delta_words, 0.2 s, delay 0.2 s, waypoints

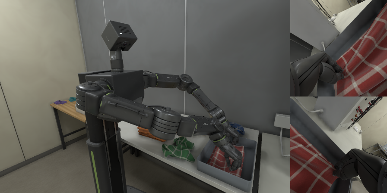R 364 489 529, -3 100 -1, 80 2 -60, 0, tips 12 30 105, 18 42 105, 6 43 106, -11 38 102, -23 40 92. L 493 522 736, 5 100 2, -77 2 64, 0, tips 11 -32 104, 18 -40 105, 3 -41 107, -11 -38 102, -24 -40 92. Base. Camera 547, -2 25 97, 100 6 0

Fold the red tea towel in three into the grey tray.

R right 3 down 1 near 2 tipaway 0 open 1t505532483i497482491m499490495r500500500l500501500 L right 2 near 1 tipnear 1t505471485i498516493m501511494r500499500l501499500 B500500499
